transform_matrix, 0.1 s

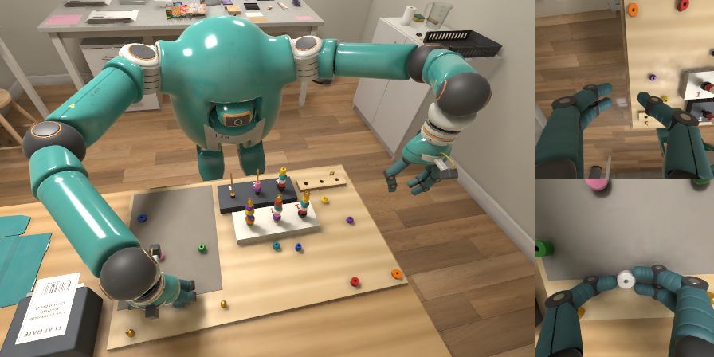R 608 -229 10, -16 1 -99, 2 100 1, 19, tips 0 -18 129, 12 17 131, -12 19 130. L 534 332 171, 0 1 -100, -17 -99 -1, 34, tips 0 26 145, 12 -25 147, -12 -25 146. Base. Camera 840 -95 622, -65 20 -74, 25 97 5
right matrix: -0.988 0.024 -0.155 0.608 0.023 1.000 0.010 -0.229 0.156 0.007 -0.988 0.010; gripper: 0.019; thumb: 0.000 -0.018 0.129; index: 0.012 0.017 0.131; middle: -0.012 0.019 0.130
left matrix: 0.985 -0.171 0.000 0.534 -0.171 -0.985 0.013 0.332 -0.002 -0.013 -1.000 0.171; gripper: 0.034; thumb: 0.000 0.026 0.145; index: 0.012 -0.025 0.147; middle: -0.012 -0.025 0.146
base: 0.000 0.000 0.000

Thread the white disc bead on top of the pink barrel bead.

right matrix: -0.987 0.027 -0.156 0.608 0.026 1.000 0.007 -0.230 0.156 0.003 -0.988 0.008; gripper: 0.018; thumb: 0.000 -0.021 0.129; index: 0.012 0.014 0.130; middle: -0.012 0.015 0.131
left matrix: 0.985 -0.171 0.000 0.534 -0.171 -0.985 0.013 0.331 -0.002 -0.013 -1.000 0.171; gripper: 0.035; thumb: 0.000 0.027 0.145; middle: -0.012 -0.024 0.146
